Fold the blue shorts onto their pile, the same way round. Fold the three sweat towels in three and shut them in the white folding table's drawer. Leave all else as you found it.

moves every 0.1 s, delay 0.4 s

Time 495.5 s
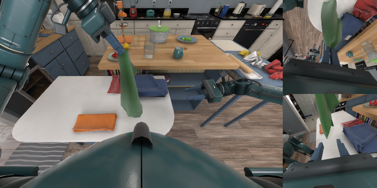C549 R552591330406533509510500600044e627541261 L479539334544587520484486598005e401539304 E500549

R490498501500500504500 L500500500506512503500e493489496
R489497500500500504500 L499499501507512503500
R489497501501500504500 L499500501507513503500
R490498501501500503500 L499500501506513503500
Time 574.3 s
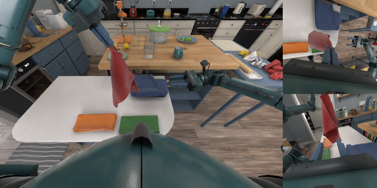C549 R533580341401510500500500600044e618553277 L468537343541589521591463481004e396536301 E500549

L504500499507514504500
L504500499506515503500
L505500498506514503500
L505499498507514503500
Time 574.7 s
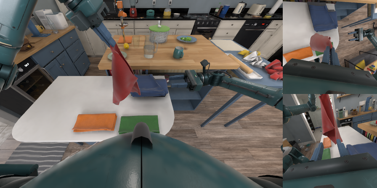C549 R533580341401510500500500600044e618553277 L470537342541589521585471456004e398536301 E500549

L505499498507514504500
L504499499506513503500
L503500499505511502500
L502500499504508502500
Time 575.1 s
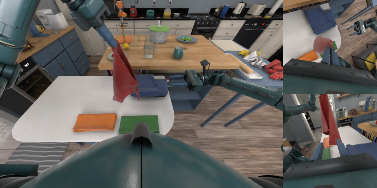C549 R533580341401510500500500600044e618553277 L472536341541589521575480437004e399536302 E500549

L501500499503506501500
hold
L500500500500501500500
hold
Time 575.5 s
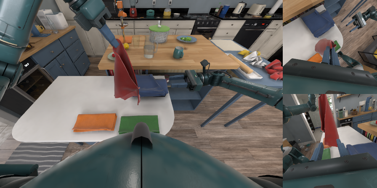C549 R533580341401510500500500600044e618553277 L473536341541589521565488425004e400536303 E500549

hold
hold
hold
hold
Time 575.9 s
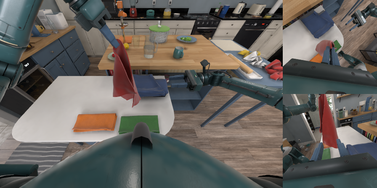C549 R533580341401510500500500600044e618553277 L474536341541589521563489423004e400536303 E500549

hold
hold
hold
hold
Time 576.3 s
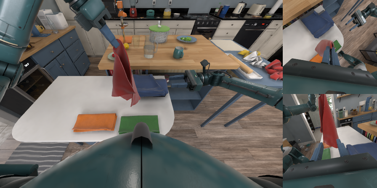C549 R533580341401510500500500600044e618553277 L474536341541589521563489423004e400536303 E500549

hold
hold
hold
hold
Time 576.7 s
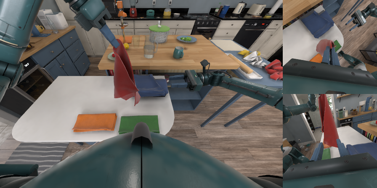C549 R533580341401510500500500600044e618553277 L474536341541589521563489423004e400536303 E500549

hold
hold
hold
hold
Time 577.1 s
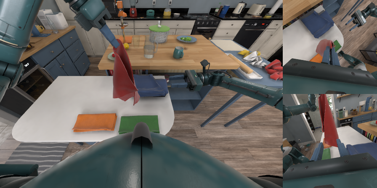C549 R533580341401510500500500600044e618553277 L474536341541589521563489423004e400536303 E500549

hold
hold
hold
hold
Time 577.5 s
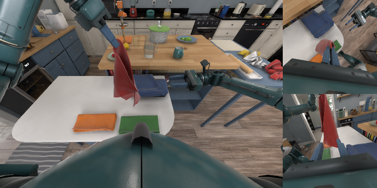C549 R533580341401510500500500600044e618553277 L474536341541589521563489423004e400536303 E500549

hold
hold
hold
hold
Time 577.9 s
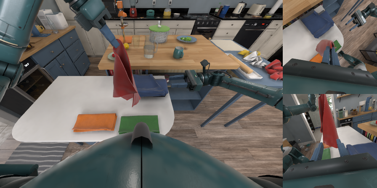C549 R533580341401510500500500600044e618553277 L474536341541589521563489423004e400536303 E500549

hold
hold
hold
hold
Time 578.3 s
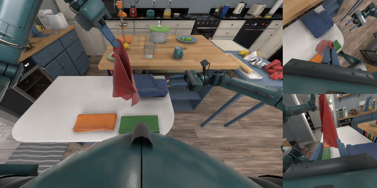C549 R533580341401510500500500600044e618553277 L474536341541589521563489423004e400536303 E500549

hold
hold
hold
hold
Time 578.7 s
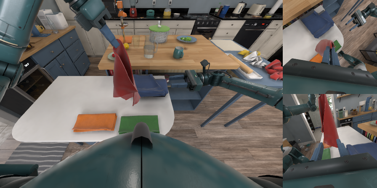C549 R533580341401510500500500600044e618553277 L474536341541589521563489423004e400536303 E500549

hold
hold
hold
R497500498500500500492
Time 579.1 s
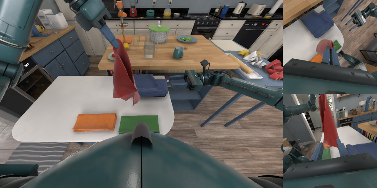C549 R533580341401510500500500600044e618553277 L474536341541589521563489423004e400536303 E500549

R492501495
R487502493
R484502491500501500500
R482502490
R481503489500501500500
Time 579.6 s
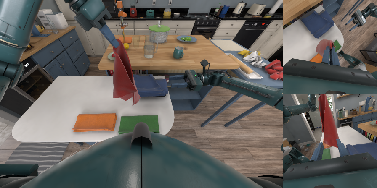C549 R532580341401510500500500600044e618553277 L474536341541589521563489423004e400536303 E500549

R480503488500501500500
R480503488
R480503489500501500500
R480503490500501500500e498500503
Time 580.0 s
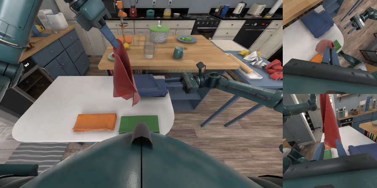C549 R526581337401510500500500600036e619554276 L474536341541589521563489423004e400536303 E500549

R479502492500501500500
R478501494
R477501495
R477500497
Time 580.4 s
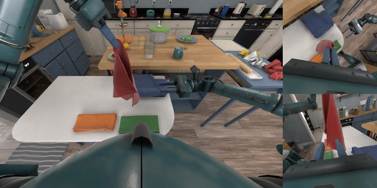C549 R518582333401510502502500600036e618556276 L474536341541589521563489423004e400536303 E500549

R477500499
R476501499
R476501499
R477501499
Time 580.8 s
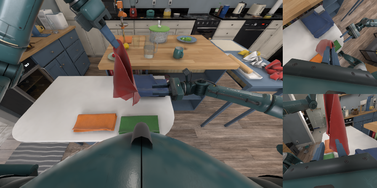C549 R507583329401510503503500600036e615557280 L474537341541589521563489423004e400536303 E500549

R478501500
R478502500
R480502500
R483502500
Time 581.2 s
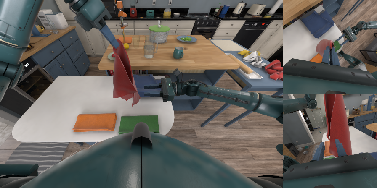C549 R498583329401510503502500600036e611559284 L474537341541589521563489423004e400536303 E500549

R488501500
R492500499
R496500500
hold
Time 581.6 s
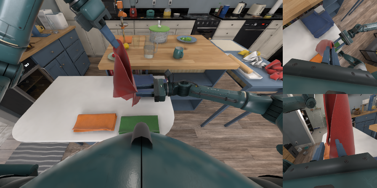C549 R489584329401510502502500600036e606562289 L474537341541589521563489423004e400536303 E500549

hold
hold
hold
hold
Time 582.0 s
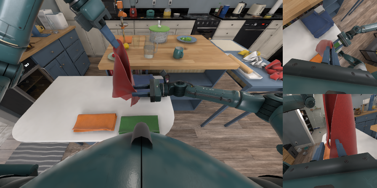C549 R485584329401510503503500600036e603563291 L474537341541589521563489423004e400536303 E500549

hold
hold
hold
hold
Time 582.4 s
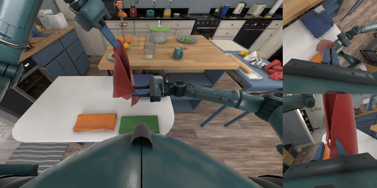C549 R485584329401511503503500600036e603563291 L474537341541589521563489423004e400536303 E500549

hold
hold
hold
hold
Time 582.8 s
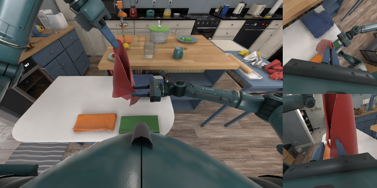C549 R485584329401511503503500600036e603563291 L474537341541589521563489423004e400536303 E500549

hold
hold
hold
hold
